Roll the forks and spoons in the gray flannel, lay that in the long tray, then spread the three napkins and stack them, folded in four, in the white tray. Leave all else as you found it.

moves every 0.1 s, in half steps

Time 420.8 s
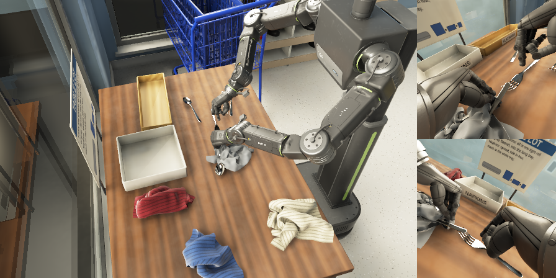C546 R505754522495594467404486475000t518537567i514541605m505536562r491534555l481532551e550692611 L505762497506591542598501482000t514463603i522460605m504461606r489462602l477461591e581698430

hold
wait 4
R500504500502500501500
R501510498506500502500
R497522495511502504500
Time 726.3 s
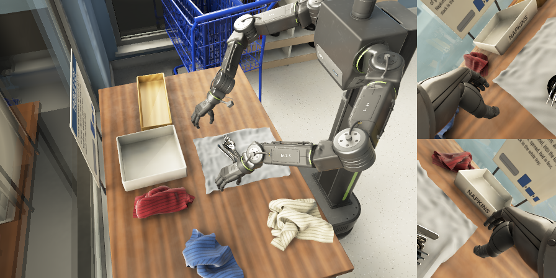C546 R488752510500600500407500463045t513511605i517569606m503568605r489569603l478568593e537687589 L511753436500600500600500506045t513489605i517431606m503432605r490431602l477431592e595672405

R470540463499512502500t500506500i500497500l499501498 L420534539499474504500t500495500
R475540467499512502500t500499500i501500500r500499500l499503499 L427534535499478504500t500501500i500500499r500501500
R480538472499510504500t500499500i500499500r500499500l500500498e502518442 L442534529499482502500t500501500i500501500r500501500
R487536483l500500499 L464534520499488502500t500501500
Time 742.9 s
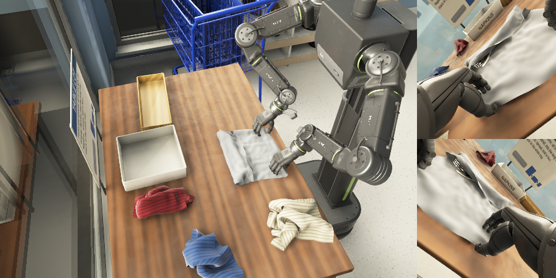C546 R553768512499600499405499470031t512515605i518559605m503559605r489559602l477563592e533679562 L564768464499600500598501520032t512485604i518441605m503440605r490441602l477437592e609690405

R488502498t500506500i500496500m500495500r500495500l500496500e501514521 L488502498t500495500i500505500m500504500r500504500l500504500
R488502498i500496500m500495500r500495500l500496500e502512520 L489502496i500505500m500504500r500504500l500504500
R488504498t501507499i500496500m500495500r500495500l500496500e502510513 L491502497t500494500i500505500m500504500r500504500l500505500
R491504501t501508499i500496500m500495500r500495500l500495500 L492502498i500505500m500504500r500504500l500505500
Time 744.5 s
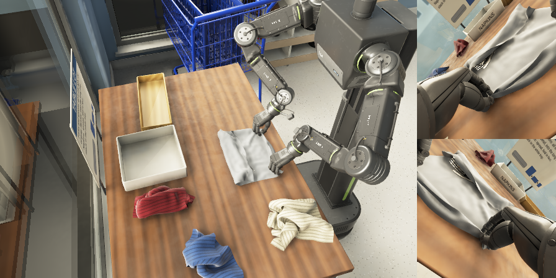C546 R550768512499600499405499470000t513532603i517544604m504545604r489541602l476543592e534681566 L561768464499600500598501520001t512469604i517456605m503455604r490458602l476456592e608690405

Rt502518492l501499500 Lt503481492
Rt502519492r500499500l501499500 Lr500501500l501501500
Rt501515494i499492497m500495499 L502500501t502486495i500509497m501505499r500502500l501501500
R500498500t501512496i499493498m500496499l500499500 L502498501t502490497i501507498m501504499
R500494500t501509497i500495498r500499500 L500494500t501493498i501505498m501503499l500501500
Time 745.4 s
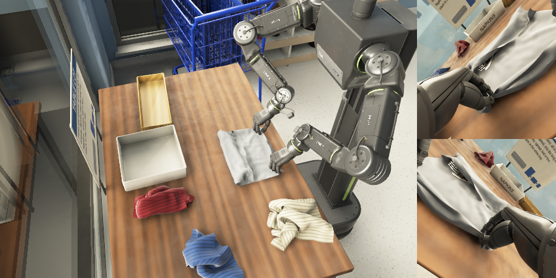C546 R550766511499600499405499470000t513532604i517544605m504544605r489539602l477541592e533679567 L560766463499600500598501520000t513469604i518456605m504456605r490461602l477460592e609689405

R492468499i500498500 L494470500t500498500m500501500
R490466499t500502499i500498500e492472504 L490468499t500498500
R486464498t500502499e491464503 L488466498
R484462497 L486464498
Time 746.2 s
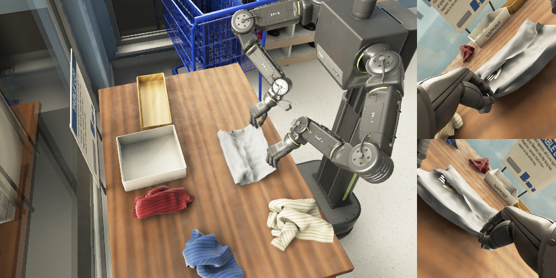C546 R544754510499600499405499470000t513531605i518544605m504543605r489539602l477540592e531669569 L556755462499600500598501520000t512469605i518456606m503456606r490462602l477460592e608684403

R472466495 L477468494e487476496
R471468493 L475470494
R469468492 L472470495
R468468494e498466508 L472472495
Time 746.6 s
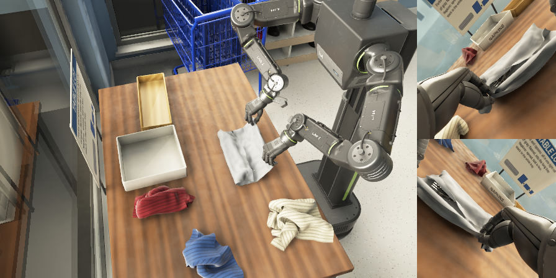C546 R539748509499600499405499470000t513531605i518544605m504543605r489539602l477540592e530664572 L551750461499600500598501520000t513469605i518456606m503456606r490462602l477460592e606680402

R468468494e498464508 L470472494
R466472493 L471474493
R465476491 L469478492
R463480492 L466482493
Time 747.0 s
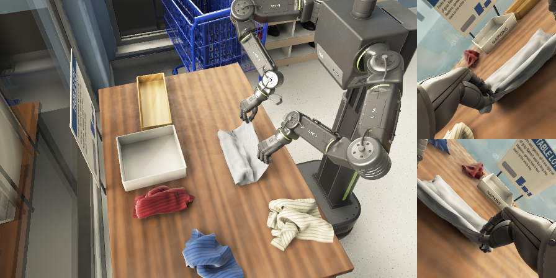C546 R534744508499600499405499470000t513531605i518544605m504543605r489539602l477540592e530659573 L546746460499600500598501520000t513469605i518456606m503456606r490462602l477460592e605677402

R461482491 L465484493
R461484491 L463484492
R459484491e501480498 L463486492
R461486491e501482498 L465488491
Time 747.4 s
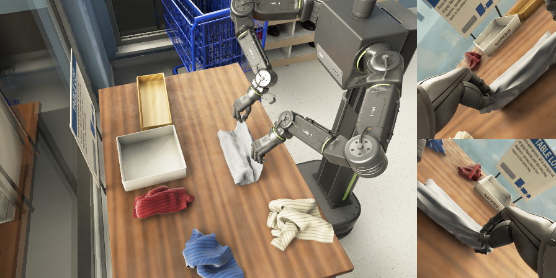C546 R527741506499600499405499470000t513531605i518544605m504543605r489539602l477540592e530656574 L540744458499600500598501520000t513469605i518457606m503456606r490462602l477460592e603676402

R465488493 L469488492
R473490493 L475490494
R480492496 L482492498
R488494498 L490494499
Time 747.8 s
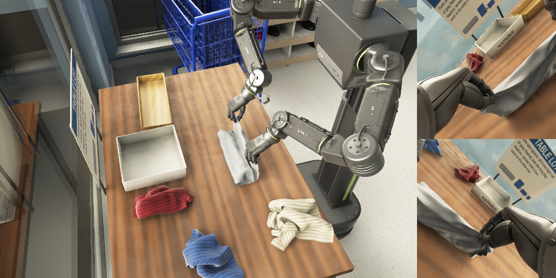C546 R521739504499600499405499470000t513531605i518544605m504543605r489539602l477540592e530654574 L535742457499600500598501520000t513469605i518457606m503457606r490462602l477460592e601675403

L496498501
hold
hold
hold
R499500502 L500498500
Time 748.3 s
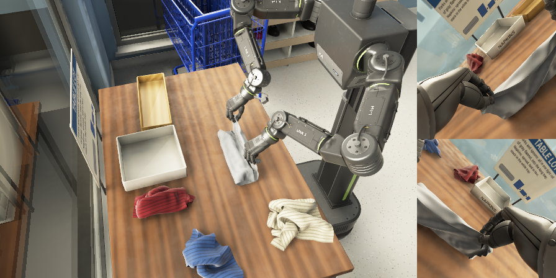C546 R520739504499600499405499470000t513531605i518544605m504543605r489539602l477540592e530654574 L534742457499600500598501520000t513469605i518457606m503457606r490462602l477460592e600675403

R497498501 L496496501
R492498499 L492494499
R488496498 L486492498
R482496496 L480492496
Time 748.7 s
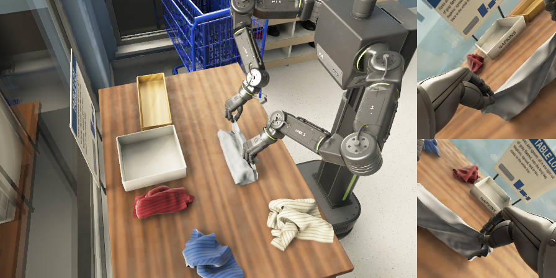C546 R519739504499600499405499470000t513531605i518544605m504543605r489539602l477540592e530654574 L533742457499600500598501520000t513469605i518457606m503457606r490462602l477460592e600674403

R480494496 L477490494
R477494494 L476490496
R477494494 L477490494
R477494494 L477490494
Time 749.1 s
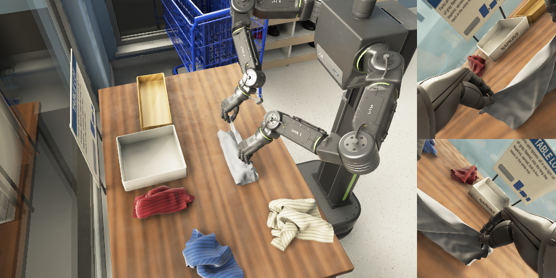C546 R515738503499600499405499470000t513531605i518544605m504543605r489539602l477540592e530654574 L528740455499600500598501520000t513469605i518457606m503457606r490462602l477460592e598674404

R476494496 L475490494
R476496496e500494494 L475490494e483490507
R476498496 L474492496
R477502494 L474498496
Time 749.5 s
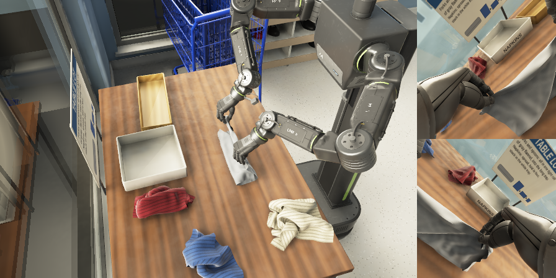C546 R510738502499600499405499470000t513531605i518544605m504543605r489539602l477540592e530653573 L524739454499600500598501520000t513469605i518457606m503457606r490462602l477460592e596672405

R475506494 L475502494
R475510494 L475508494
R474514496 L475510494
R474516496 L477514494
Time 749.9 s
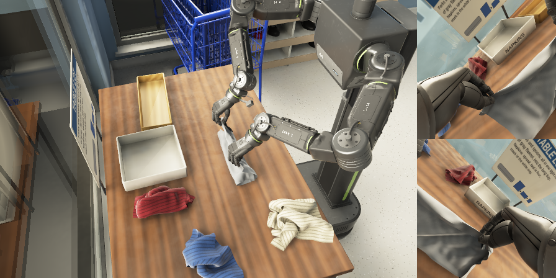C546 R506740500499600499405499470000t513531605i518544605m504543605r489539602l477540592e530654572 L519741453499600500598501520000t513469605i518457606m503457606r490462602l477460592e594673406

R474516496 L476514496
R477514494 L478514495
R478512495 L480512496
R484510497 L484508497
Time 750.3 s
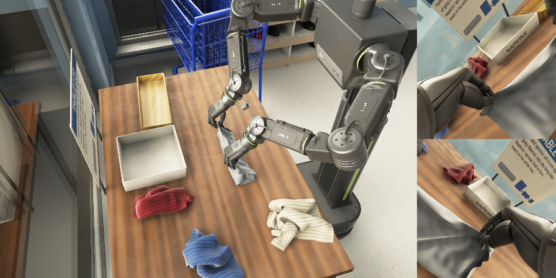C546 R502742499499600499405499470000t513531605i518544605m504543605r489539602l477540592e530657570 L515743452499600500598501520000t513469605i518457606m503457606r490462602l477460592e592674408

R490506499 L490506499
L496502501
hold
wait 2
R499500502 L500498500
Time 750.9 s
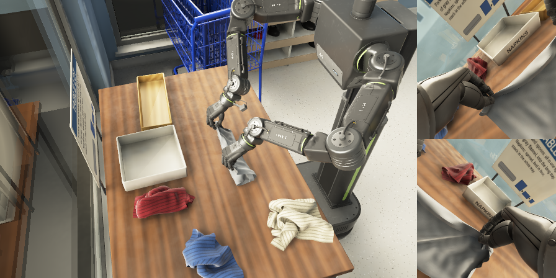C546 R501743499499600499405499470000t513531605i518544605m504543605r489539602l477540592e530658570 L514744452499600500598501520000t513469605i518457606m503457606r490462602l477460592e591675408

R497500501 L497498501
R496500501 L494496500
R494498500 L489496501
R492500499e499496489 L485496499
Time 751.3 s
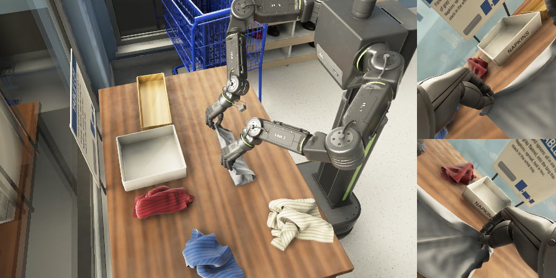C546 R500743499499600499405499470000t513531605i518544605m504543605r489539602l477540592e530658570 L512743451499600500598501520000t513469605i518457606m503457606r490462602l477460592e590675409

R490500499e501498490 L484496499
R490500499 L482494498
R490500499 L482494498e484494510
R490500499 L482496496e484494510
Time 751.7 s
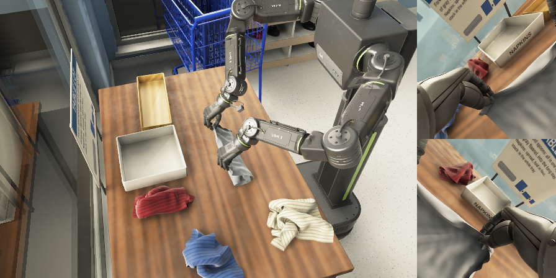C546 R498744498499600499405499470000t513531605i518544605m504543605r489539602l477540592e530657569 L509743451499600500598501520000t513469605i518457606m503457606r490462602l477460592e589674410

R492500499 L486496498
R494500500 L490496499
L494496500
R500498500
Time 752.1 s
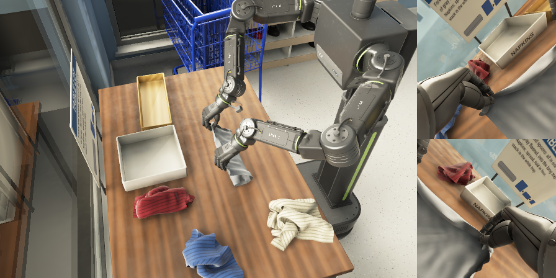C546 R496744498499600499405499470000t513531605i518544605m504543605r489539602l477540592e530658568 L507743450499600500598501520000t513469605i518457606m503457606r490462602l477460592e587673411

L499498502
hold
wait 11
R499502502 L500502500
R497506501e501516504 L497506501
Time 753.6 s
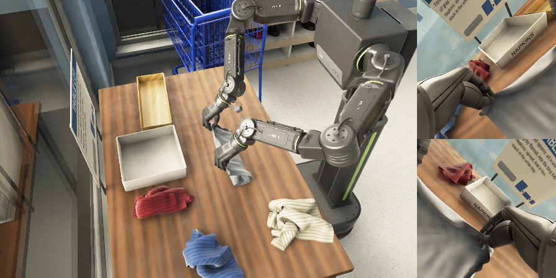C546 R496744498499600499405499470000t513531605i518544605m504543605r489539602l477540592e530658568 L507743450499600500598501520000t513469605i518457606m503457606r490462602l477460592e587674411

R494512500e501528504 L494512500
R490518499e501534503 L492518499
R486524498 L488526498
R486528498 L486530498
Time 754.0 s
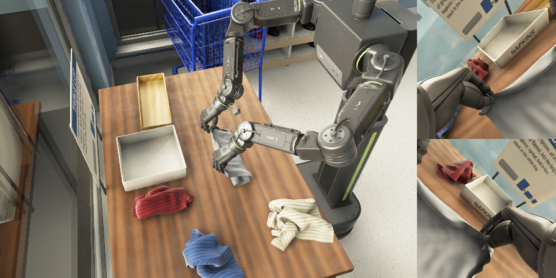C546 R494747497499600499405499470000t513531605i518544605m504543605r489539602l477540592e530662568 L505746450499600500598501520000t513469605i518457606m503457606r490462602l477460592e586675412

R484532497 L484532497
R486534498 L487534496
R488536498 L488536498
R492536498 L490536499
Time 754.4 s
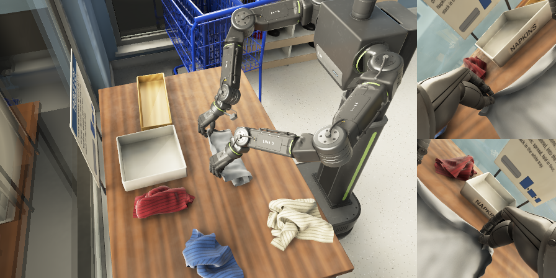C546 R491753497499600499405499470000t513531605i518544605m504543605r489539602l477540592e530667566 L502753449499600500598501520000t513469605i518457606m503457606r490462602l477460592e584678414

R494536498 L492538499e487516519
R494536500e509544492 L492536499
R494536500e511548497 L494536500
R497536501e511550497 L496536499
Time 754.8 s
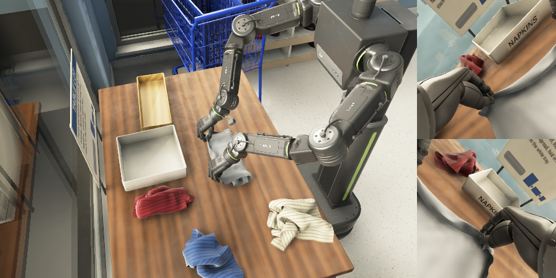C546 R490759496499600499405499470000t513531605i518544605m504543605r489539602l477540592e532673565 L501759449499600500598501520000t513469605i518457606m503457606r490462602l477460592e583681417

R499534502e511544497 L499534502
R502532501e511540497 L502532501
R501530503e510532495 L504530501
R502526501 L504526501
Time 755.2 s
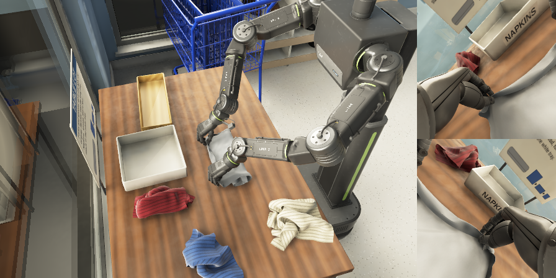C546 R490765496499600499405499470000t513531605i518544605m504543605r489539602l477540592e533680565 L501765449499600500598501520000t513469605i518457606m503457606r490462602l477460592e582684419

R501520503 L502520501
R502512501 L502514501
R501506503
hold
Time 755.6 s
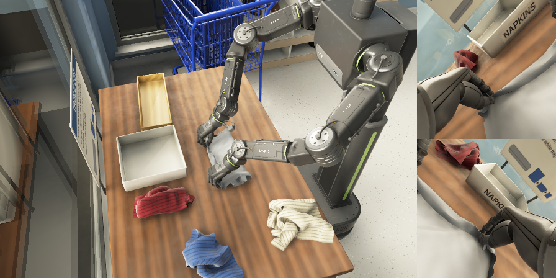C546 R490767496499600499405499470000t513531605i518544605m504543605r489539602l477540592e534682564 L501767448499600500598501520000t513469605i518457606m503457606r490462602l477460592e582686420

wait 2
Rt500501499i500500501m499500500r500501500l499501500 Lt500499500i500501500m500500499r499499500l499499500
Rt500494500i500508501m499509501r499511502l497509501 Lt500506500i500492501m500491500r498489502l497492501
Rt500484500i500515501m500520501r498524502l498520502 Lt500516500i500483501m500483500r498476501l498478501
Rt500480500i500522500m500522500r499525501l500525500 Lt500520500i500477499m500481500r499476500l500473500
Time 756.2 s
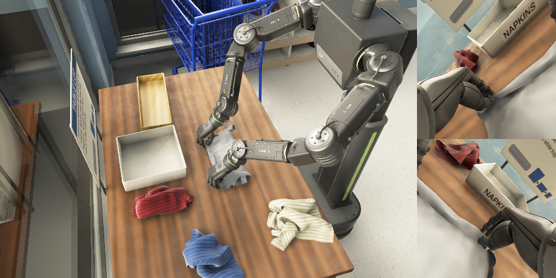C546 R490768496499600499405499470013t513525605i518550606m503552606r488549604l474549594e534682564 L501767448499600500598501520012t512475605i518450607m503449606r488451604l474451593e582686420

Ri500518499r501519498l502519499 Lm500483499r500481499
Rm500508499r502509498l502509499 Li500489498r502489499
Rr502505499l502506499 Lm500494500l502495499
Rl501504499
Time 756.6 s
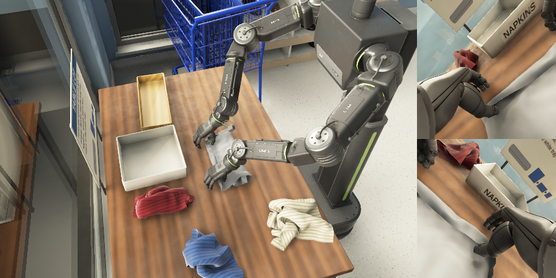C546 R490767496499600499405499470045t513511605i518568605m503568605r489568602l476568593e534682564 L501767448499600500598501520044t512489605i518432605m503432605r489431602l476431592e582686420

Rr500501500 Li500499500
hold
hold
hold
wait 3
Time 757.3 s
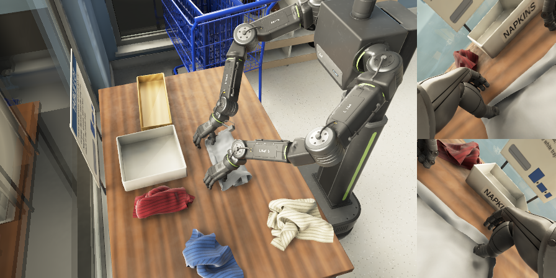C546 R490767496499600499405499470046t513510605i518568605m503568605r489569602l477571592e534682564 L501767448499600500598501520046t512490605i518431605m503431605r490431602l477429592e582686420

hold
R502496501 L499496502
R497494501 L497492501
R494488500 L494488498
R489482501 L492482498
R487478500 L491478495
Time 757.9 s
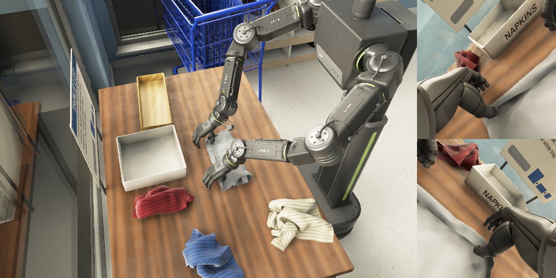C546 R489766496499600499405499470046t513510605i518568605m503568605r489569602l477571592e534681564 L500766448499600500598501520046t512490605i518431605m503431605r490431602l477429592e581685420

R487474502 L491474495
R490470505 L494470492
R493466508 L497466491
R494464511 L499464489
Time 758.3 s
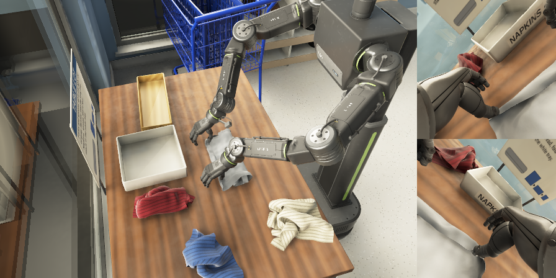C546 R487762496499600499405499470046t513510605i518568605m503568605r489569602l477571592e533679565 L498761447499600500598501520046t512490605i518431605m503431605r490431602l477429592e581683419

R496464511 L501462490
R496462511 L503462491
R498466512e492474510 L503462491
R499472510 L504470493
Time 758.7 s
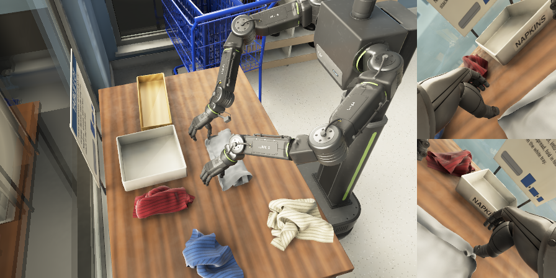C546 R486756498499600499405499470046t513510605i518568605m503568605r489569602l477571592e532675568 L498755445499600500598501520046t512490605i518431605m503431605r490431602l477429592e583680417

R499478508 L501478496
L503488499
L502494501
R501498503
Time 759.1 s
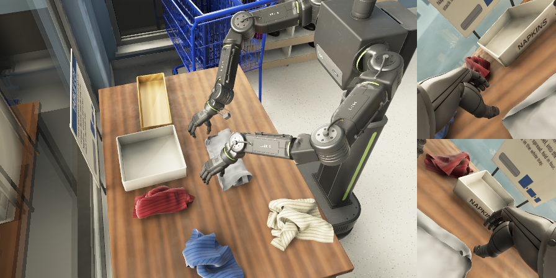C546 R485753499499600499405499470046t513510605i518568605m503568605r489569602l477571592e531672569 L498753444499600500598501520046t512490605i518431605m503431605r490431602l477429592e583678416

hold
hold
R505498504499496502500t500498500i500502500m500502500r500502500l500502500 L506498500499504502500t500502500i500498500m500498500r500498500l500498500
R508498509499492504500 L511498499501508504500
R512496514496484505500i500502500 L518498495500514506500e516492484
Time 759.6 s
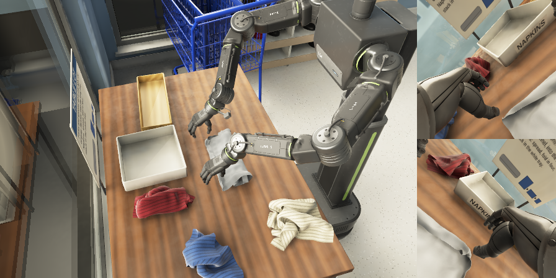C546 R486753499498600499405498467049t513509605i518570605m503570605r489570602l477573592e531672570 L499753444497600500598503517049t512491605i518430605m503430605r490429602l477427592e584678415

R516496522496478507500 L523496493501522509500
R520494528493470508500 L531494489501530511500
R523494533492466510500 L535494488502536513500
R525494533490462511500 L538494487501538515500
